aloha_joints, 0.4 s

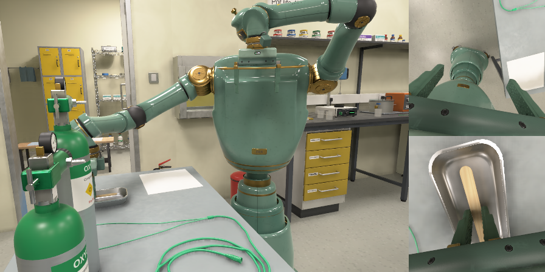R joints 41 56 -24 72 97 -114 -82, 482 -530 833, 0 1 -100, -89 -46 0, 17. L joints 135 10 -95 103 157 -102 122, 348 -24 1148, 0 0 -100, 0 -100 0, 110. Torso joints 304. Base. Camera 1227 -61 1159, -97 -14 -18, -14 99 -2
[2.361, 0.168, -1.650, 1.801, 2.747, -1.774, 2.126, 1.00, 0.718, 0.973, -0.411, 1.250, 1.693, -1.996, -1.435, 0.16, 0.304, 0.000, 0.000, 0.000]

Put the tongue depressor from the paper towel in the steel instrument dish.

[2.361, 0.168, -1.650, 1.801, 2.747, -1.774, 2.126, 1.00, 0.701, 0.950, -0.411, 1.220, 1.647, -1.946, -1.475, 0.29, 0.304, 0.000, 0.000, 0.000]
